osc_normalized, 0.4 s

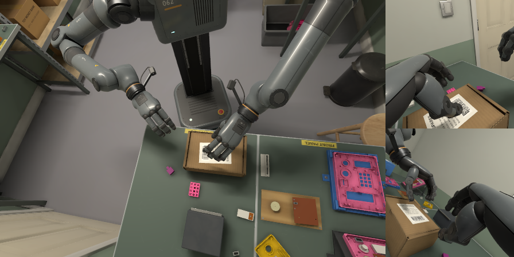R 478 -169 966, 56 33 -76, 73 24 64, 40, tips 17 19 124, 26 75 125, 6 75 125, -15 75 121. L 572 -43 943, -1 -58 -81, -78 51 -36, 51, tips 17 -12 124, 27 -80 125, 6 -80 125, -16 -80 121. Base. Camera 743 -70 1523, -38 -4 -92, 22 97 -13

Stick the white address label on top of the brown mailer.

[0.000, 0.000, 0.000, 0.000, 0.000, 0.000, 0.16, 0.000, 0.000, 0.000, 0.000, 0.000, 0.000, 0.000, 0.000, 0.000, 0.000, 0.000, 0.000, 0.143, 0.563, 0.132, 0.073, 0.093, 0.367, -0.05, -0.001, -0.006, -0.002, 0.000, 0.000, 0.000, 0.000, 0.000, 0.000, 0.000, 0.000, 0.000, 0.000, 0.000, 0.000]
